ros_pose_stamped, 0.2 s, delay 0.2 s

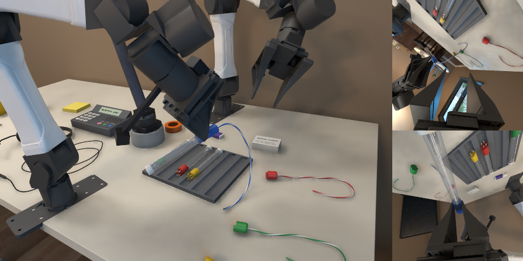R 304 -104 154, 18 63 -76, -94 32 5, 17. L 336 82 174, 14 -78 -61, 79 46 -40, 49. Camera 611 -447 387, -61 66 -44, 75 66 -6
right_pose: {position: {x: 0.3039, y: -0.1037, z: 0.1536}, orientation: {x: -0.538, y: 0.768, z: 0.221, w: 0.270}}
right_gripper: {position: 0.0171}
left_pose: {position: {x: 0.3365, y: 0.0817, z: 0.1739}, orientation: {x: 0.375, y: 0.816, z: -0.360, w: 0.254}}
left_gripper: {position: 0.0489}

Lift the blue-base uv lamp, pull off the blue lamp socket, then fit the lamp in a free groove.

right_pose: {position: {x: 0.3185, y: -0.0730, z: 0.1610}, orientation: {x: -0.635, y: 0.676, z: 0.261, w: 0.268}}
right_gripper: {position: 0.0124}
left_pose: {position: {x: 0.3255, y: 0.0428, z: 0.1820}, orientation: {x: 0.439, y: 0.745, z: -0.410, w: 0.290}}
left_gripper: {position: 0.0450}
